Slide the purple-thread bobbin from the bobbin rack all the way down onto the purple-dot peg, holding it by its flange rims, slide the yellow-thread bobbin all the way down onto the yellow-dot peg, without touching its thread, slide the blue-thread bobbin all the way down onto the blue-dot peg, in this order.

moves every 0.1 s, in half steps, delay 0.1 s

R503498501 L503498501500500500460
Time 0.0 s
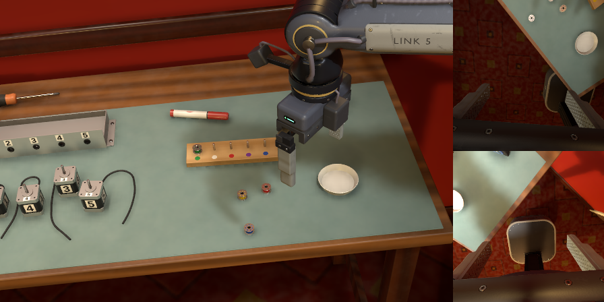C543 R591663506500600500566500575110e668596519 L517660416500600500566500575110e591591391

L503502510500500500460
L501510522501500502460
L499520542
L497528559501500502460
L494534575502500503460
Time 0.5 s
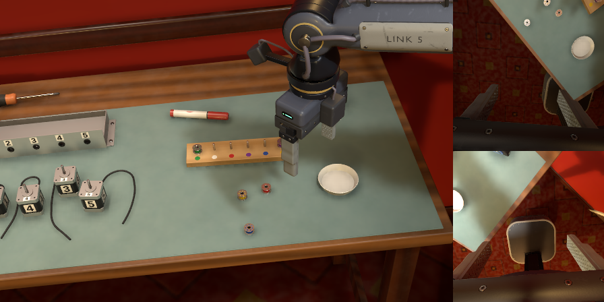C543 R591663506500600500566500575110e668596519 L517663422500600500566500575079e590592393

L495538584503498505461
L495540584
L494540586505500504500
L493542589505500504500
L495542588505498504500
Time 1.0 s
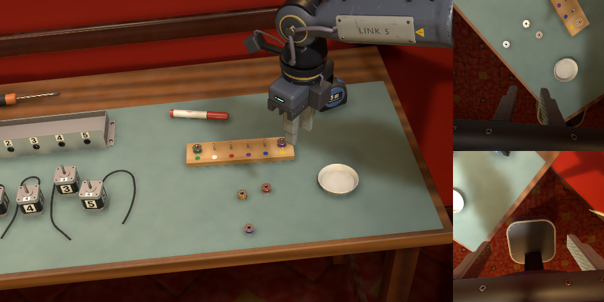C543 R591663506500600500566500575110e668596519 L514675445496600503565500576033e582596401

L494542586505498504500
L493540585504498507500
L492542587504500507500
L493540585505500504500
L495546584505498504500
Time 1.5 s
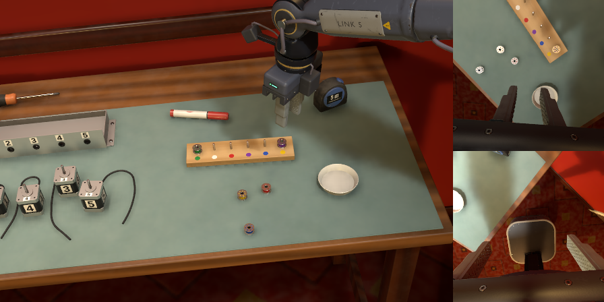C543 R591663506500600500566500575110e668596519 L512687470492599506564500577033e574603415

L494552579503498505500
L495562572503500505500
L495570565505500504500
L497572548
L498568529502500503500
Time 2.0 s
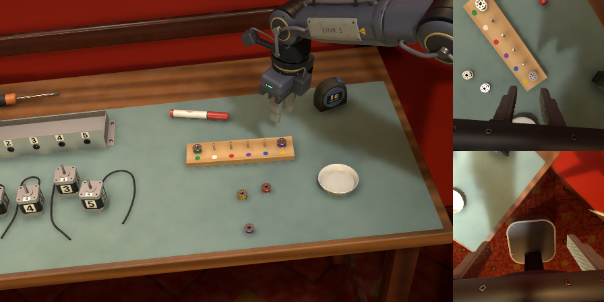C543 R591663506500600500566500575110e668596519 L510704490489599509563500577033e568615430

L501556513
L502538503
L503520501
L502506499
hold
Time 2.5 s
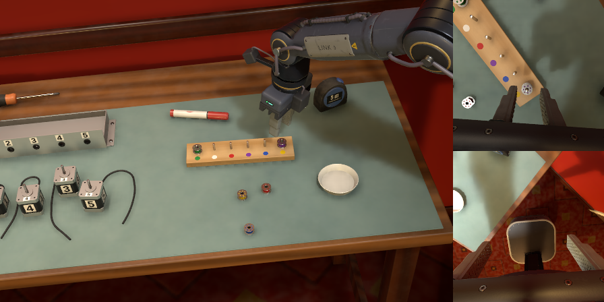C543 R591663506500600500566500575110e668596519 L510716493488599509563500577033e565622436

L502498499
hold
hold
hold
L503496498
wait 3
L502508499
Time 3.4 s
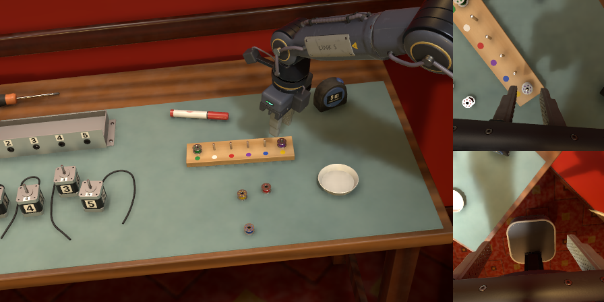C543 R591663506500600500566500575110e668596519 L510715492488599510563500577033e565621435

L502520499
L501530497502498499500
L501534497
L502530499
L502522499
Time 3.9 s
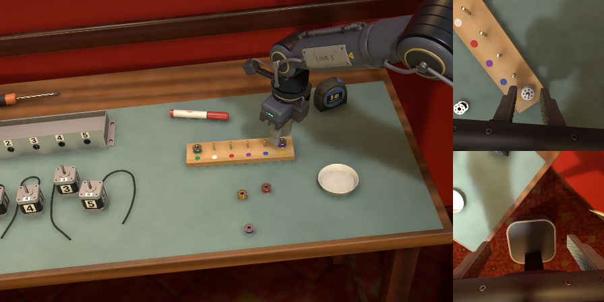C543 R591663506500600500566500575110e668596519 L510723492488599510563499578033e563625436

L502516499
L502512499
hold
L503500501
hold
hold
L503500501500500500484
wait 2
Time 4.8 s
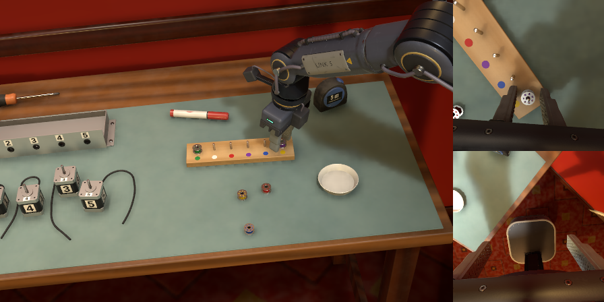C543 R591663506500600500566500575110e668596519 L509726492488599510563500578033e562627437

hold
hold
hold
L503492501
L503480501
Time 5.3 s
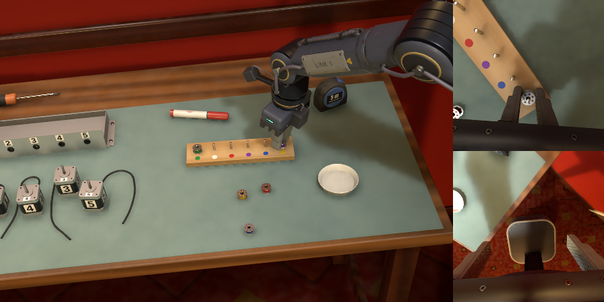C543 R591663506500600500566500575110e668596519 L509726492488599510563500578019e562627437

L502466499
L502460499
L486462499
L455470498
R502500499 L435482495
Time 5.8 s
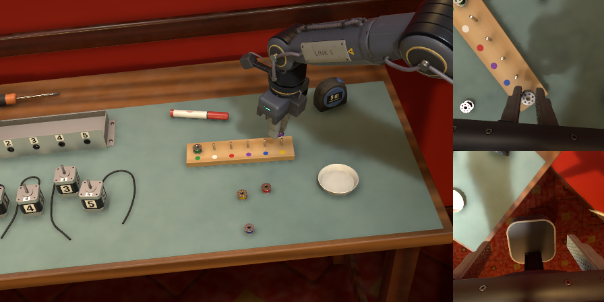C543 R591663506500600500566500575110e668596519 L507717492488599510563500578019e564624436

L429494497
L443504498
L467512498
L483510498
hold
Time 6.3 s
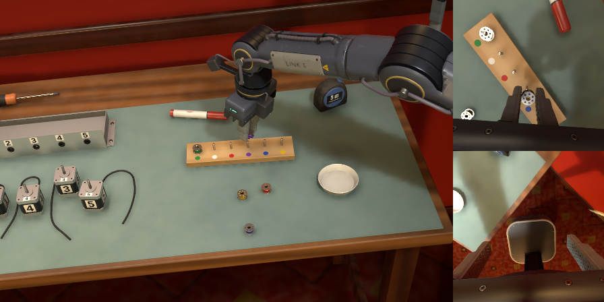C543 R591663506500600500566500575110e668596519 L492718492489599510563499578019e558637439

hold
hold
L502500499
L503504501
L503508501
L503510501
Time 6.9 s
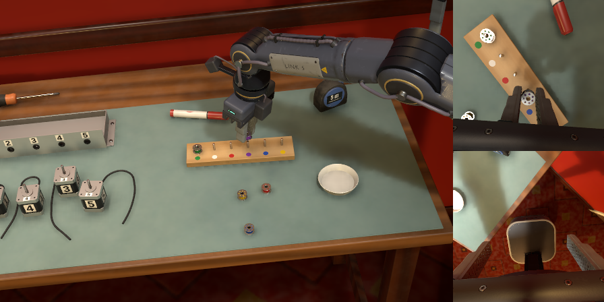C543 R591663506500600500566500575110e668596519 L491719492488599510563500578019e558639439

L502510499
L502508499
L502506499
L502506499
L502508499
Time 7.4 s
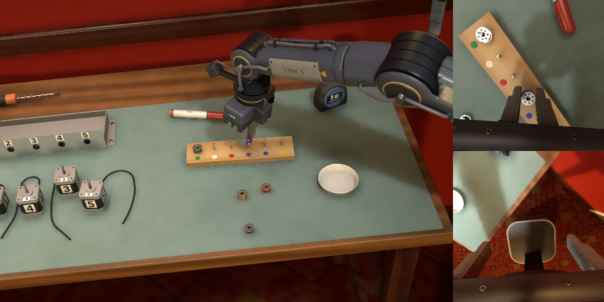C543 R591663506500600500566500575110e668596519 L491722492488599510563500578019e557640439

L502508499
L503508498
L503508498
L502508499
L503508501
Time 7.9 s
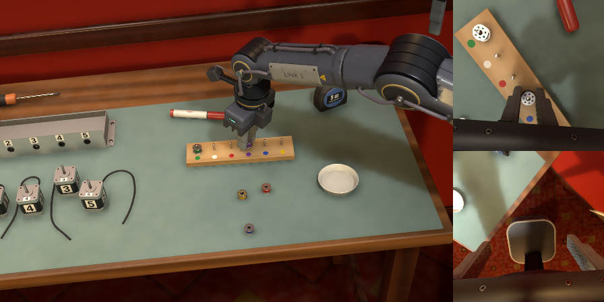C543 R591663506500600500566500575110e668596519 L491724492488599510563500578019e557642440

L504506500
hold
L502498499
hold
hold
L502498499500500500513
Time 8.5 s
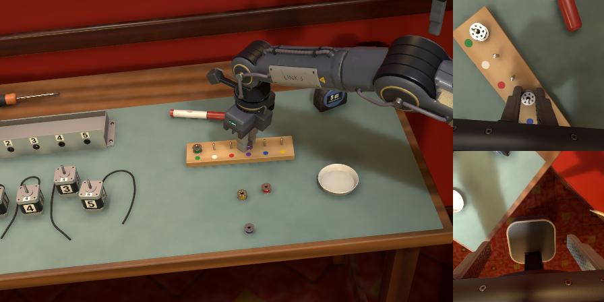C543 R591663506500600500566500575110e668596519 L491726492488599510563500578019e557642440

hold
hold
hold
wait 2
L502492499
L502478499
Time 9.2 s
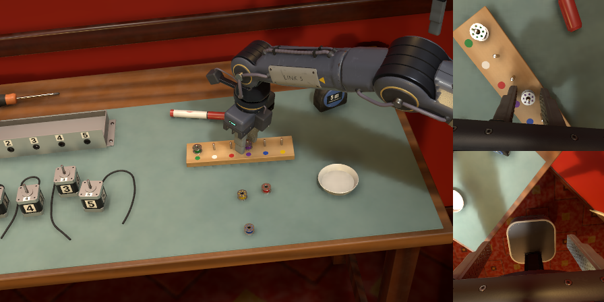C543 R591663506500600500566500575110e668596519 L491726492488599510563500578032e557643440

L502466496
L504462491
L502466471496500498500
L498476439494500494500
L494488413492502491500
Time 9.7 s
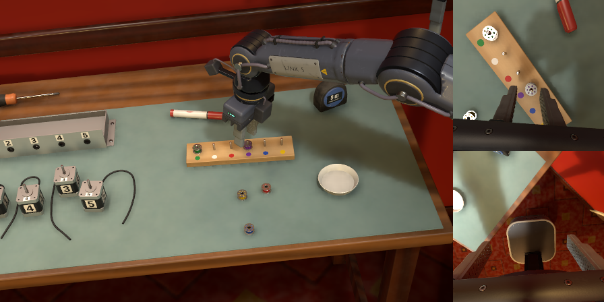C543 R591663506500600500566500575110e668596519 L491718489489599509563500578032e558638438

L494494400491502489500
L495502406491500489500
L494506413492500491500
L497514435494500494500
L499518462496500498500
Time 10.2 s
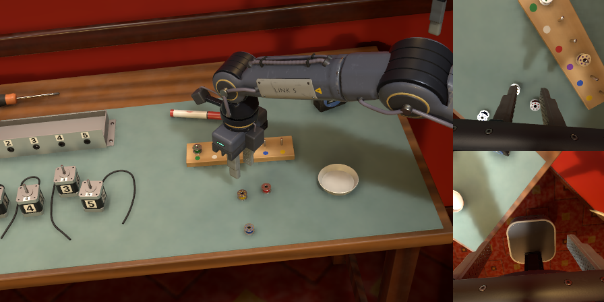C543 R591663506500600500566500575110e668596519 L489718465498600502563500577032e555634426

L500516484
L502508495
hold
hold
hold
hold
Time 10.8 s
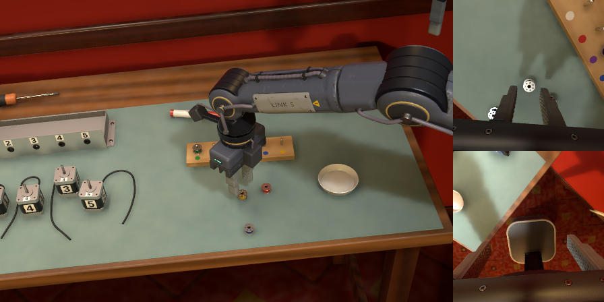C543 R591663506500600500566500575110e668596519 L488721459499600500563500577032e554635424

hold
L504496502
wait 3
L502512499499500498500
L502526499
L503532498
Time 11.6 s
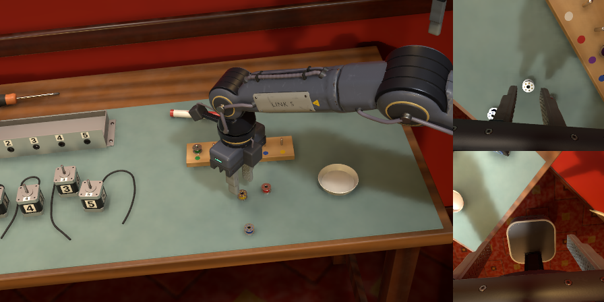C543 R591663506500600500566500575110e668596519 L488722460500600500563500577032e553636424

L504530500
L503522501
L503514501
hold
hold
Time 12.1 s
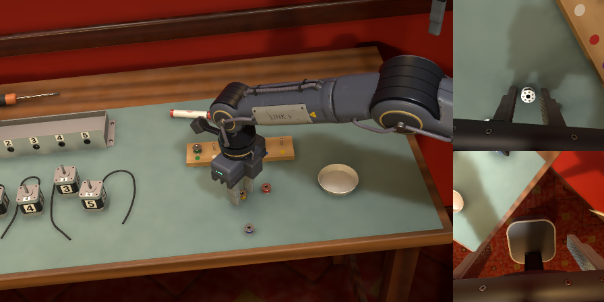C543 R591663506500600500566500575110e668596519 L488730460500600500563500577032e552640425

hold
hold
L502500499500500500485
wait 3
L504500500
hold
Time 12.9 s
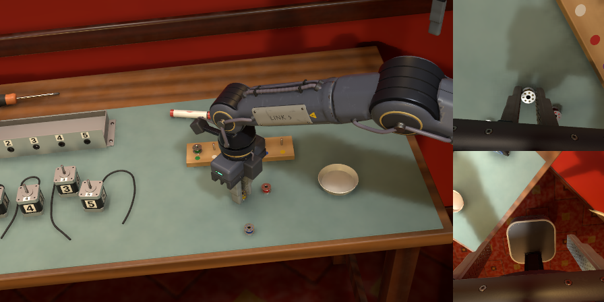C543 R591663506500600500566500575110e668596519 L488730460500600500563500577020e552640425

L504492500
L504480500500500500497
L503464501
L504456502
L512448516
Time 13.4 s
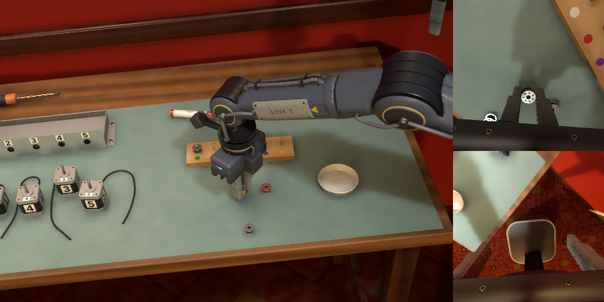C543 R591663506500600500566500575110e668596519 L489725460500600500563500577020e553638425

L525446536
L540456553
L551476570e516482528
L556492579
L557498580
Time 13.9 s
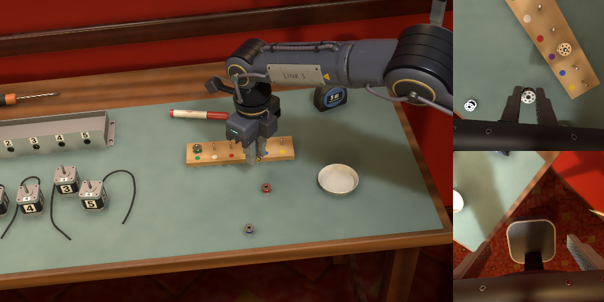C543 R591663506500600500566500575110e668596519 L498715473500600500563500577020e557630429

L553500573
L546502566
L535508549
L522514531
L512512514
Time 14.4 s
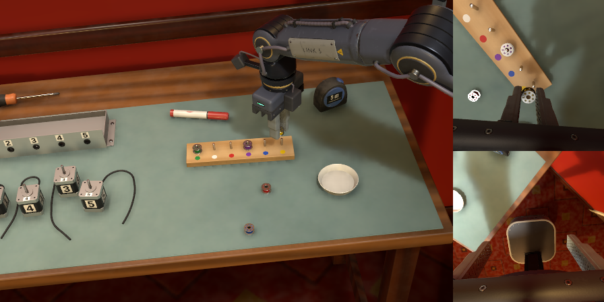C543 R591663506500600500566500575110e668596519 L509717491500600500563500577020e562629439

hold
hold
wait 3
L501498497
hold
hold
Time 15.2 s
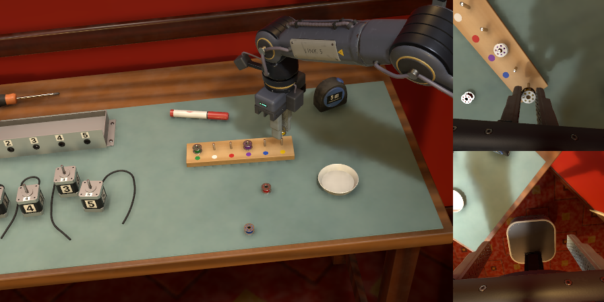C543 R591663506500600500566500575110e668596519 L510718492500600500563500577020e562630440

hold
L503502501
L503506501
L503508501
L502508499
L502508499
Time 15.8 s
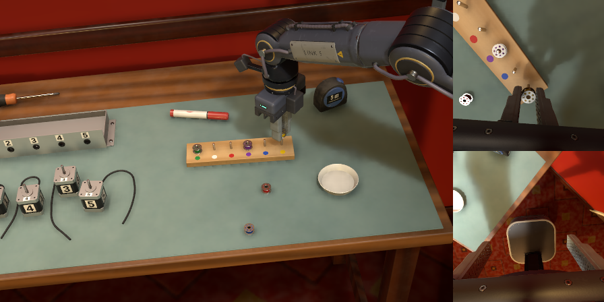C543 R591663506500600500566500575110e668596519 L510720492500600500563500577020e562631440

L503508498
L503510498
L502510499
L503510501
L503508501
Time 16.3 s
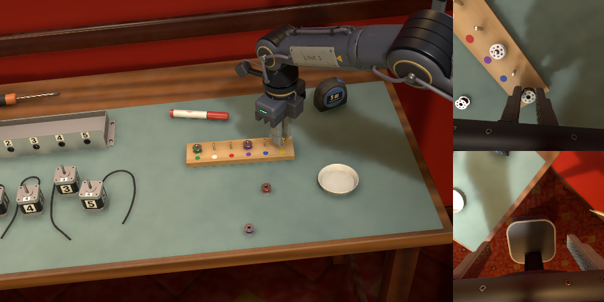C543 R591663506500600500566500575110e668596519 L510723492500600500563500577020e561632440

L502508499
L502510499
L502510499
L502508499
L502506499
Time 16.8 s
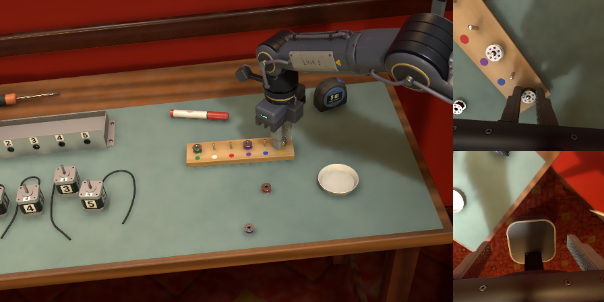C543 R591663506500600500566500575110e668596519 L510726492500600500563500577020e561634441

hold
hold
L502500499500500500513
hold
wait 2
L502498499
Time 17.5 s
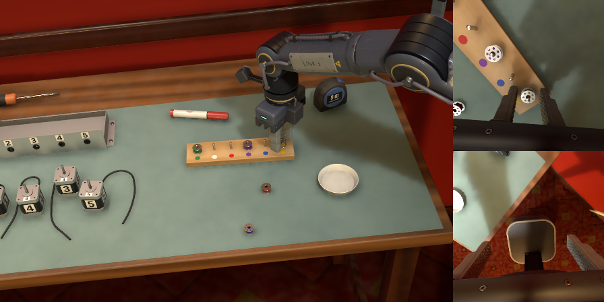C543 R591663506500600500566500575110e668596519 L510726492500600500563500577033e561634441

L502486499
L502472499
L501460493
L497460483500498500500
L488470454
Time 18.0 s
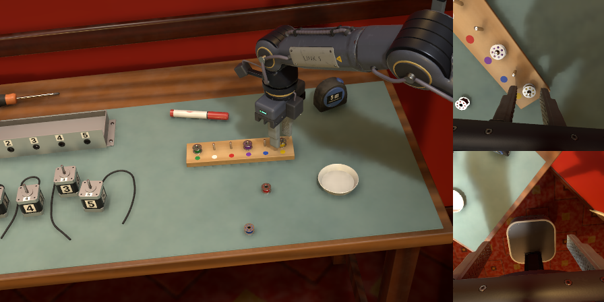C543 R591663506500600500566500575110e668596519 L510722491500600500563500577033e561632440

L476484426500498500500
L470490407500496500500
L469496405500496500500
L467498401500496500500
L468498399500496500500
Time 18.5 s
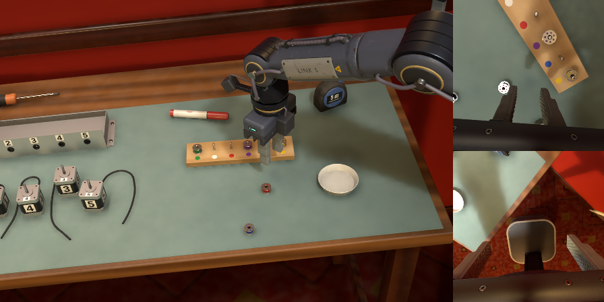C543 R591663506500600500566500575110e668596519 L503717472500600500561500579033e559625428

L469498400500496500500
L470498402500496500500
L472502410500496500500
L475508424
L483516450498498501500
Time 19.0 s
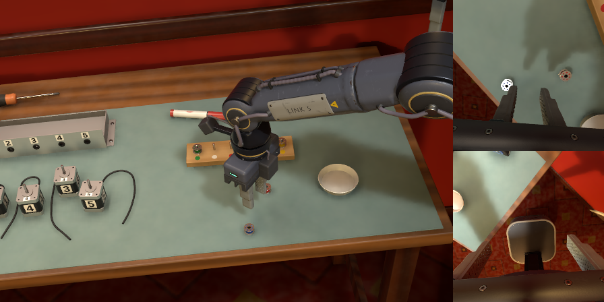C543 R591663506500600500566500575110e668596519 L494718445501600501558499582033e557624414

L494520473
L501514490
hold
hold
hold
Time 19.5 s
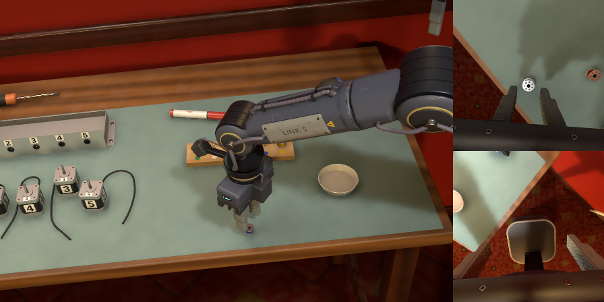C543 R591663506500600500566500575110e668596519 L492722438500600500557500582033e555626411

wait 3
L504496502
hold
hold
L502498499
L502500499
L502512499
L500524500
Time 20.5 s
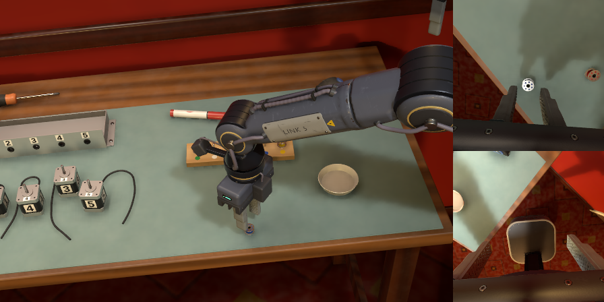C543 R591663506500600500566500575110e668596519 L492722438500600500557500582033e556626411

L500530500
L503528501
L503522501501502502500
L503514501
L504506500500500500500
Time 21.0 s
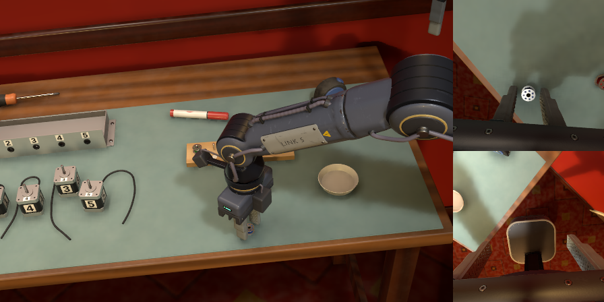C543 R591663506500600500566500575110e668596519 L491729438500600500558500582033e554630411

hold
hold
L503500501500500500485
hold
hold
hold
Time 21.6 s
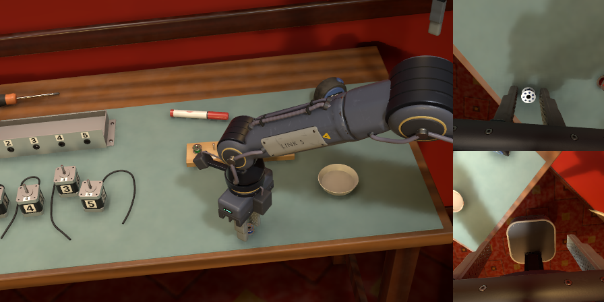C543 R591663506500600500566500575110e668596519 L491730438500600500558500582024e553630411

hold
hold
L503492501500500500497
L503478501500500500497
L503462501
L505450504
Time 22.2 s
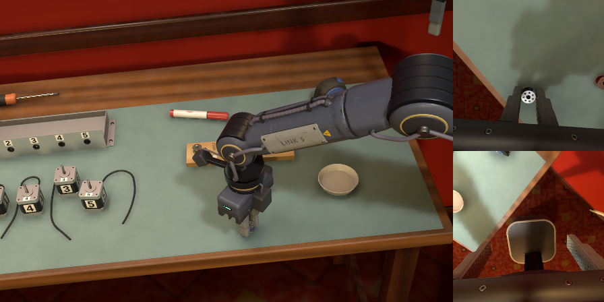C543 R591663506500600500566500575110e668596519 L491727438500600500558500582020e554629411

L507444524
L512448553
L517460578
L520480592
L520496597
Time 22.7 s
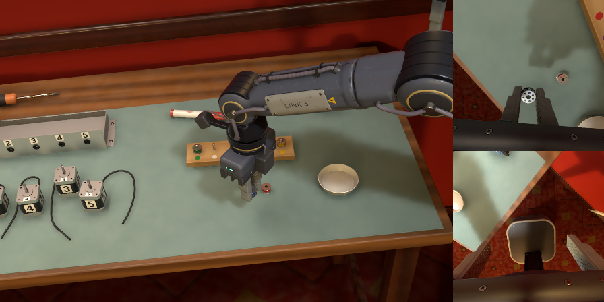C543 R591663506500600500566500575110e668596519 L494715451500600500558500582020e557624416

L521498601e498528554
L521498601
L522498603
L521500594
L518502584
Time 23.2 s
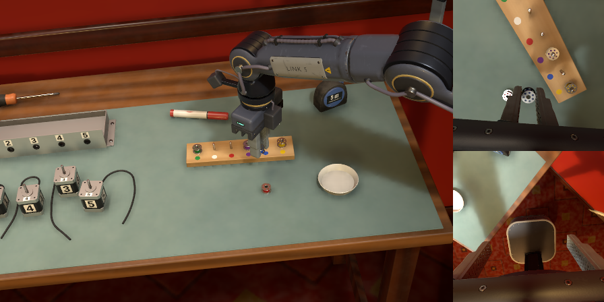C543 R591663506500600500566500575110e668596519 L499715479500600500558500582020e558631432

L513506564
L511514540
L506514519
hold
hold
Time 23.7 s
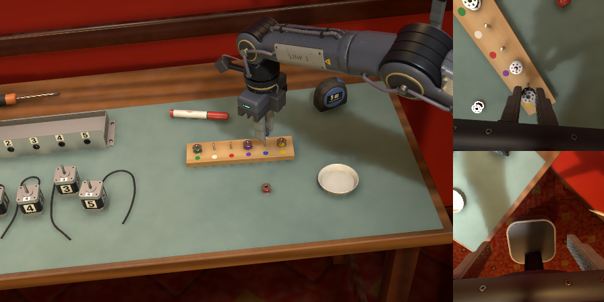C543 R591663506500600500566500575110e668596519 L501718492500600500558500582020e559639442

hold
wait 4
L501502497
L501506497
L502508499
L502508499
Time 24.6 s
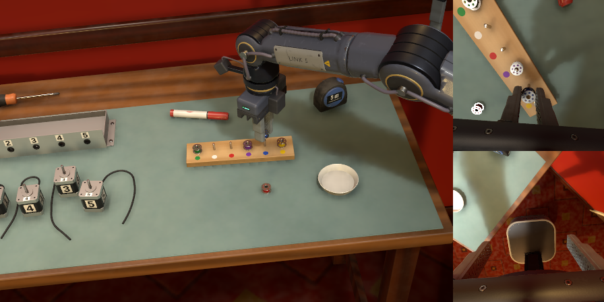C543 R591663506500600500566500575110e668596519 L501719491500600500558500582020e559639442

L502510499
L503510498
L504510500
L502508499
L502508499
